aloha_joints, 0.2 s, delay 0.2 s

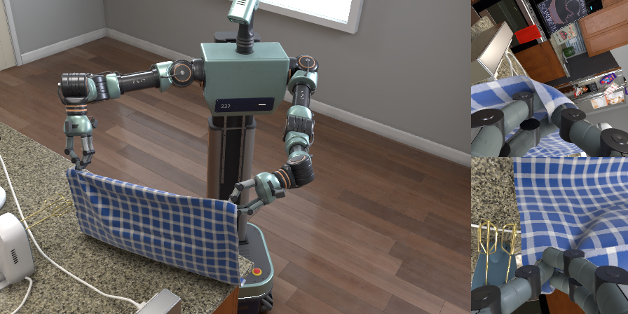R joints 30 81 92 80 -94 -56, 504 -577 1201, 44 -1 -90, 48 85 22, 0, tips 0 -5 146, 12 2 147, -12 7 147. L joints 68 -18 36 61 -59 91, 756 -158 1215, 37 -91 -18, -32 -31 90, 0, tips 0 7 146, 12 -5 149, -12 2 146. Torso joints 739. Camera 1742 -362 2061, -81 17 -56, 17 98 6
[1.191, -0.308, 0.637, 1.061, -1.023, 1.582, 0.00, 0.000, 0.007, 0.146, 0.012, -0.005, 0.149, -0.012, 0.002, 0.146, 0.521, 1.411, 1.607, 1.404, -1.641, -0.983, 0.00, 0.000, -0.005, 0.146, 0.012, 0.002, 0.147, -0.012, 0.007, 0.147, 0.739]

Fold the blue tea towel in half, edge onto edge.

[1.190, -0.308, 0.638, 1.060, -1.024, 1.583, 0.00, 0.000, -0.007, 0.140, 0.012, 0.010, 0.142, -0.012, 0.009, 0.142, 0.518, 1.413, 1.608, 1.406, -1.637, -0.981, 0.00, 0.000, 0.002, 0.143, 0.012, -0.003, 0.144, -0.012, 0.000, 0.145, 0.739]
